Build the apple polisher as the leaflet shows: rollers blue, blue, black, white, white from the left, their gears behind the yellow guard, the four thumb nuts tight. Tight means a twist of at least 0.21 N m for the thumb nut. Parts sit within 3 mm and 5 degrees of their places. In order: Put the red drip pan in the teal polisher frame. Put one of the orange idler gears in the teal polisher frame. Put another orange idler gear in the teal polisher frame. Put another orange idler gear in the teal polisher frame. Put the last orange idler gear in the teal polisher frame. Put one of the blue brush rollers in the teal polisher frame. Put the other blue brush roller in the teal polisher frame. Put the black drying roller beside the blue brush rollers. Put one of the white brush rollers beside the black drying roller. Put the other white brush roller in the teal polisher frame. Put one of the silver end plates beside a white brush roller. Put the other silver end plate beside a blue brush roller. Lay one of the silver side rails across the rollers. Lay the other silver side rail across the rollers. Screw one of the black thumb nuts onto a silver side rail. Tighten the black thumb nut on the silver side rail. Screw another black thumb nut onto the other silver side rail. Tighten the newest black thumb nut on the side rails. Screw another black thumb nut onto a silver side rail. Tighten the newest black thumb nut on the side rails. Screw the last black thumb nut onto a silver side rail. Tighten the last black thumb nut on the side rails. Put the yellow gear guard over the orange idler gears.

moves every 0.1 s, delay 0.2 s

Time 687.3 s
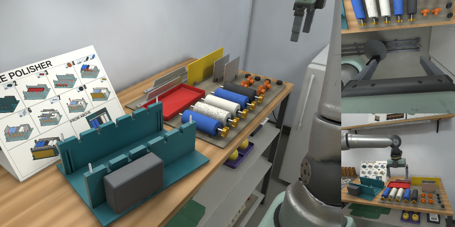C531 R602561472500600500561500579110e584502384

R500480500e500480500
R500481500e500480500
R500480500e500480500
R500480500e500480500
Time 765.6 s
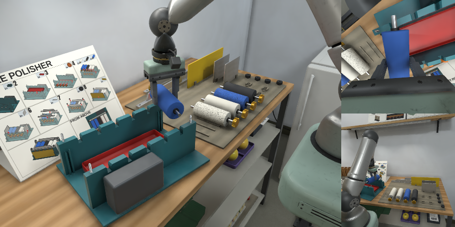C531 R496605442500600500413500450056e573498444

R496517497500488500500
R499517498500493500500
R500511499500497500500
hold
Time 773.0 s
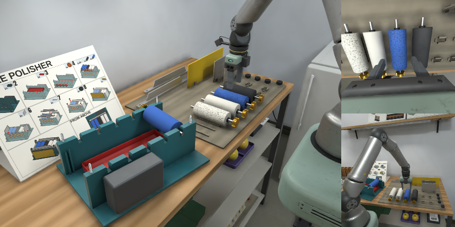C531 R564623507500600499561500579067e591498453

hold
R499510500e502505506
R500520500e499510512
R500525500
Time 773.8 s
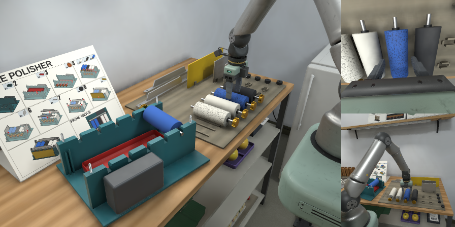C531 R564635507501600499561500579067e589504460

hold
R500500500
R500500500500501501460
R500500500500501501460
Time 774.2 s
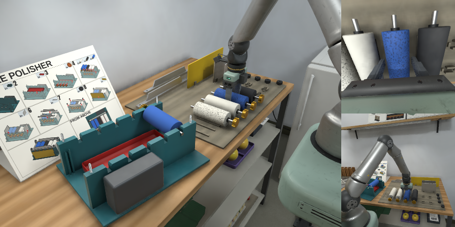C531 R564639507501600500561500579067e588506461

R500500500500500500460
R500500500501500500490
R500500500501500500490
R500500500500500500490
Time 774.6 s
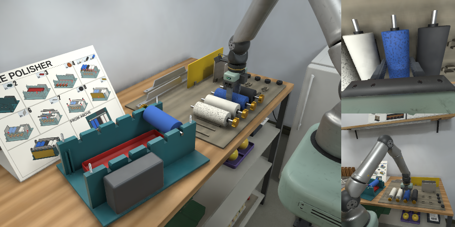C531 R564639507500600500561500579056e588506461

hold
hold
hold
hold
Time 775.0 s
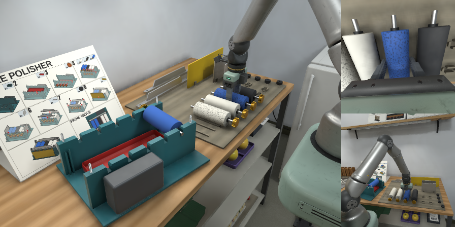C531 R564639507500600500561500579056e588506461

R500486500500498500500
R499472498499495499500
R494462493498490498500
R488460488496486496500
R484463484496483495500
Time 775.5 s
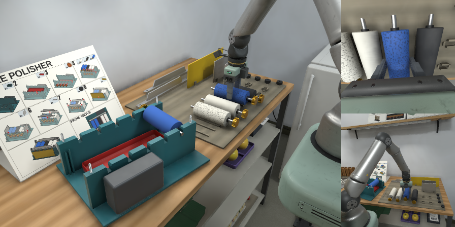C531 R563629506502600498555500584056e590500456

R482470482496482495500
R481478481495482496500
R482482481495482496500
R482485481496482495500
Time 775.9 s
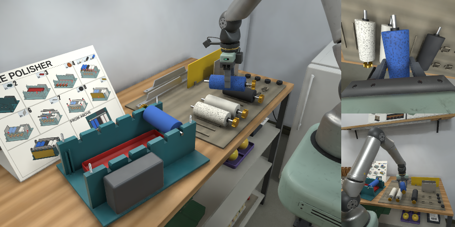C531 R556615498510599493531503595056e589495449

R482487482496482495500
R482489482496482496500
R483489482495482496500
R483490483495482495500
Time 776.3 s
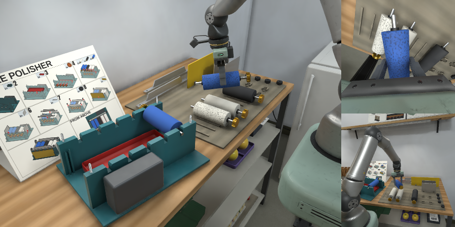C531 R548610490519598491504508600056e585494445

R483492484496483495500
R484493484496483496500
R485493484496482496500
R484493484496482495500
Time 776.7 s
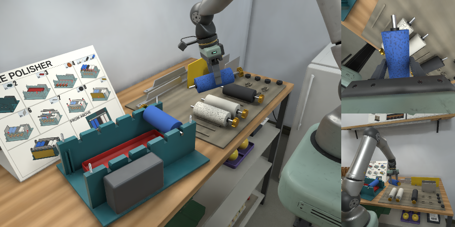C531 R541606482528596491478515596056e581494444

R484493484496482495500
R484494485495482496500
R485495486495483496500
R484495485496483495500
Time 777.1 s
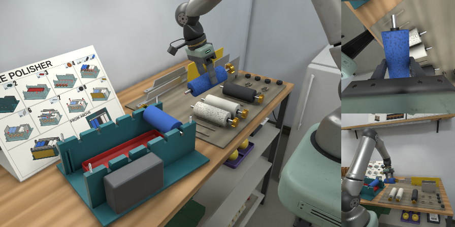C531 R534603475537593494454524585056e576496442

R484495485496482495500
R484495485496482496500
R484496485496482496500
R484496485496482495500
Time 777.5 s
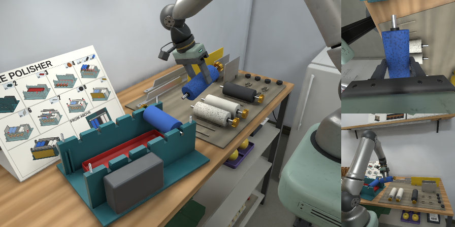C531 R527601469544590500435533568056e570498441

R484496485495483495500
R484496486495483496500
R483496485496482496500
R483496485496482496500
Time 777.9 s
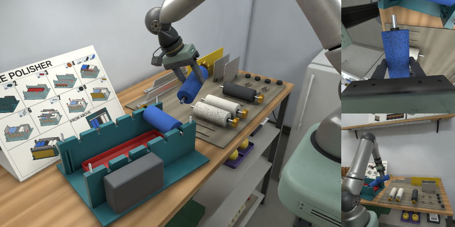C531 R520600462550587506422542546056e565500439

R483497485496482495500
R482497484496482495500
R481497484496482496500
R481498483496482496500
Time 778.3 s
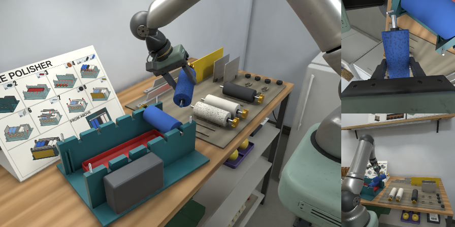C531 R512598456553584515415550520056e559503437

R481498484496483495500
R480499482496483495500
R479500482495482496500e485511496
R478500481496482496500e485513495
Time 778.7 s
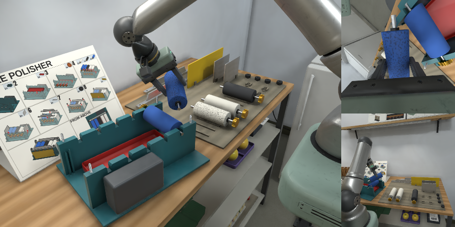C531 R504598448553581524417556494056e552507434

R476502480496482496500e482514491
R474505478496482495500
R474509477496483495500
R475519478496483496500
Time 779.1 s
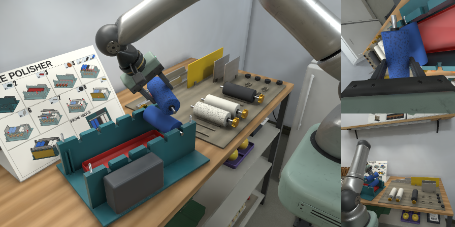C531 R493599439551579534427560468056e544513430

R477526480496484497500
R485528488497489498500
R494525495498494499500
R499514499
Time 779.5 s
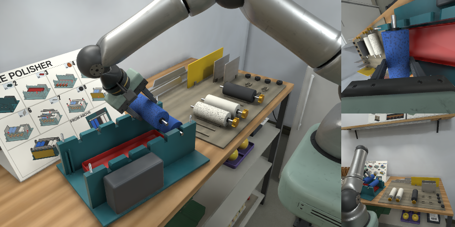C531 R484609431547579540439562450056e536523426

R500504500
hold
hold
R500504500500500499500
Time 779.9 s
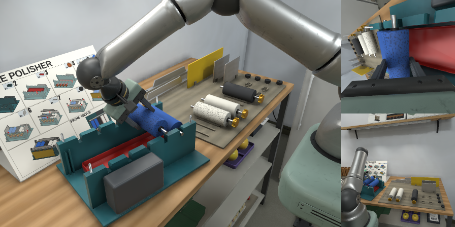C531 R484613431546579540440561448056e535525426

R500509500
R500510500
R500507500
R500507499
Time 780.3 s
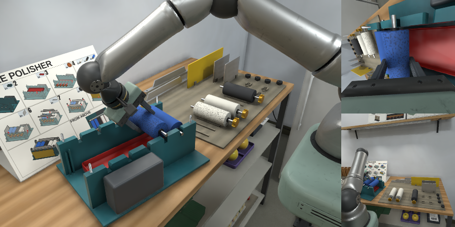C531 R484616431546579540441562448056e534527426

R500508500
R500509500
R500508500
R500505500
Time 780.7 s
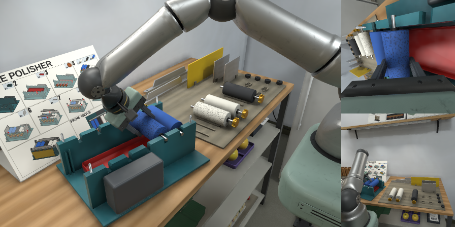C531 R484620431547579540441562448056e532529426

hold
hold
hold
R500501500500500500514
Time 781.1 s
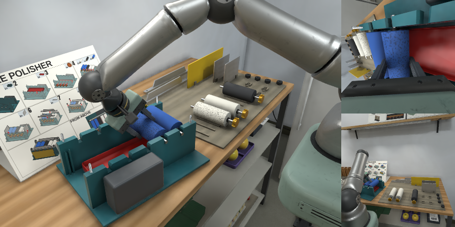C531 R484621431547579540441562448056e532529426

R500501500500500500507
hold
hold
hold
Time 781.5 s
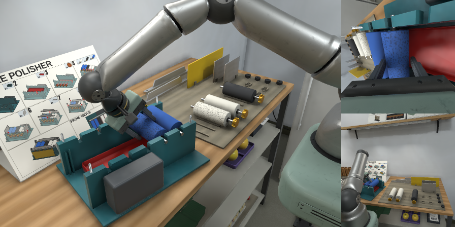C531 R484621431547579541441562448063e532530426

hold
R499499499
R495490495
R491480491500501501500
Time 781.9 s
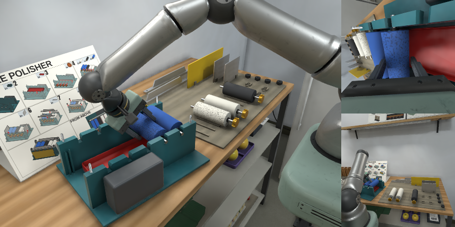C531 R483621431547579540441562448063e532530426

R493470493502507502500
R500465500504514503500
R511468509504517504500
R520474517504518504500
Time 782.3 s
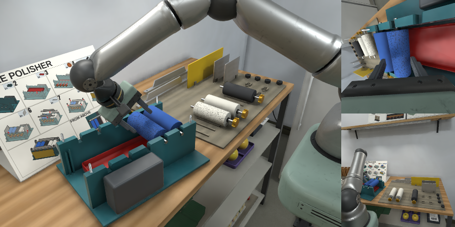C531 R481609429548579538434561457063e533525423

R524482523504518504500e521480518
R525489524504518504500
R526494523504518505500
R525496522504518505504
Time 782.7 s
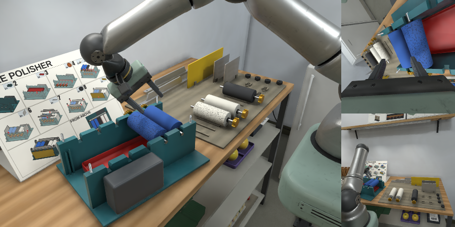C531 R491601438552580529421558480063e542516430

R524498522504518504500
R524499522504518504500
R524500521505518504500
R523501521505518504500
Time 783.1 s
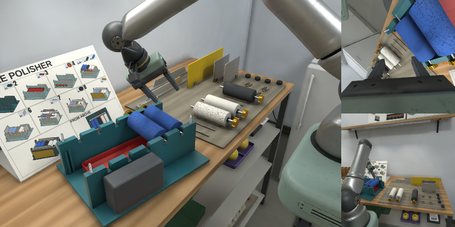C531 R502600447553583519415552507067e551509435

R522502520504518504500
R522502520504518505500
R522502520504519505500
R521503520504518504500
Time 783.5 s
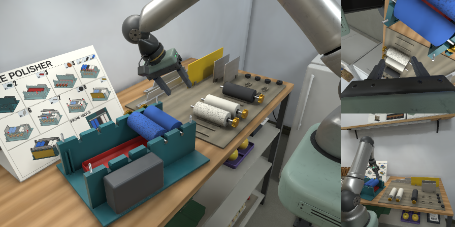C531 R512601456551585511417545534067e559504439

R520504520504518504500
R520504519504518505500
R521503519504518505500
R520504519504518504500
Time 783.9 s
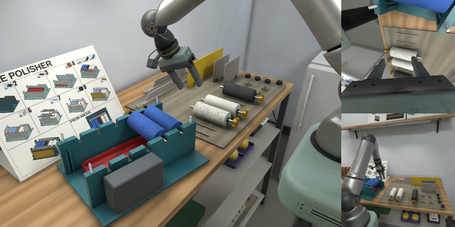C531 R521602465547588502428537558067e566501441

R520504520505518504500
R520504520505518504500
R521504520504518505500
R520504520504518505500
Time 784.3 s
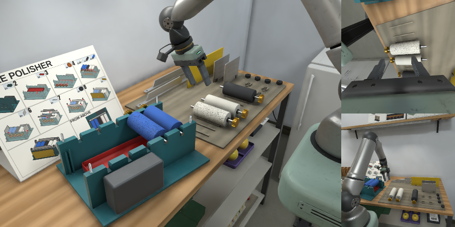C531 R530604474541591496445528579067e572498443

R520504520504518504500
R519505520504518504500
R520505521505518505500
R521504521505517505500
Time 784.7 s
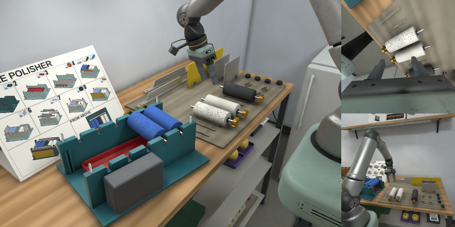C531 R538606483532594492467520592067e578497445

R521504520504518504500
R521505521504518504500
R521506522504518505500
R522506523505518505500e516500507
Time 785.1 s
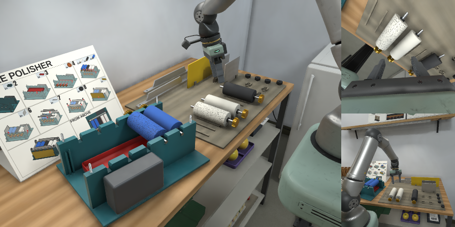C531 R548608492523597490493512599067e584495447

R522506523505518504500
R522506523504518504500
R523507524504518505500
R525508526505518505500
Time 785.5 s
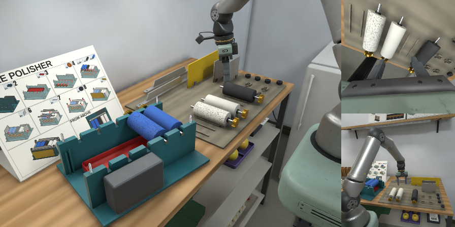C531 R557611502514599492520505598067e590496450

R525509526505518505500
R525510527504517504500
R526513527504517504500
R524516525504516504500
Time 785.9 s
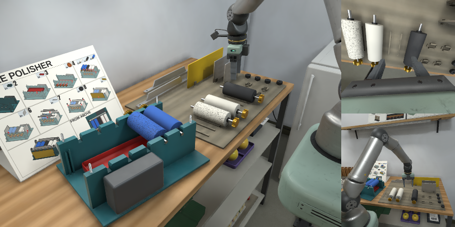C531 R568615514505600496545502589067e595498455

R516519517503511503500
R508520508502506502500
R503513502501503501500
hold
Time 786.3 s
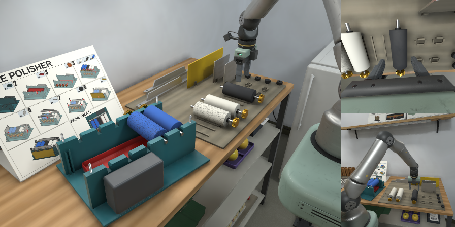C531 R575623522500600499560500580067e598502460

hold
hold
R500510501
R500521501
R500525500
